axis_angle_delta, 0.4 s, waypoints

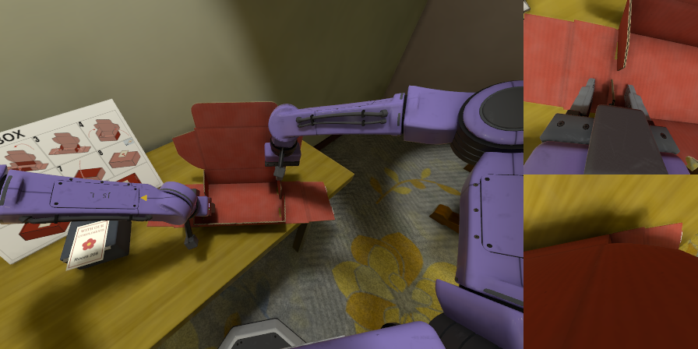R 540 -136 86, 11 -1 -99, -13 -99 0, 0. L 493 115 26, 48 -7 -87, -14 -99 1, 56. Base. Camera 125 -12 568, 66 -11 -75, -16 -99 0

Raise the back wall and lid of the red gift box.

right position: 0.4 -0.2 0.0; rotation: 0.17 0.98 0.05 0.3
left position: 4.7 -0.7 -0.3; rotation: -0.02 -0.99 0.17 0.3; gripper: 3.0
base: 0.0 0.0 0.0
